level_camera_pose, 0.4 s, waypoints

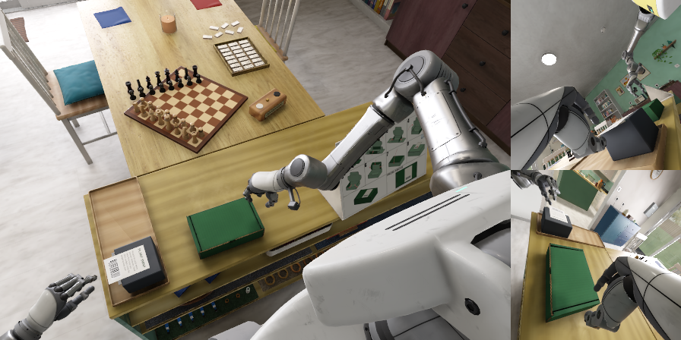R 63 893 508, -1 100 1, -95 -2 32, 25, tips 14 22 134, 16 79 135, 7 47 80, -11 43 71. L -394 934 259, 52 52 68, -28 85 -44, 14, tips 15 -29 134, 17 -72 135, 7 -47 80, -11 -43 72. Base. Camera 1779, 5 82 58, 100 -6 0
R516723377499600501405498532025t500500500i500500500m500500500r500500500 L402733315552552568472585456014t500500500i500500500m500500500r500500500 B500500500

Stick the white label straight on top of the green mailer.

R520721382499600501404498526025 L403737316554550568469587461014t500499500i500499500r500499500
